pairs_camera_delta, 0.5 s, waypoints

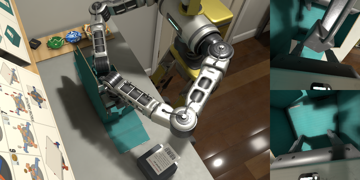R -120 41 1203, 8 70 71, -88 38 -28, 80. L -74 81 1090, 3 53 84, 88 -41 23, 68. Base. Camera 1037, 2 -56 -83

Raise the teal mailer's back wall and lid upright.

R: position x=-1 y=+9 z=+12 rotation rx=+0.0 ry=+0.1 rz=-0.1 grip=+1 | L: position x=-3 y=+12 z=+13 rotation rx=-1.8 ry=-2.3 rz=+1.7 grip=+1 | base forward=+0 left=+0 turn_left=+0.0
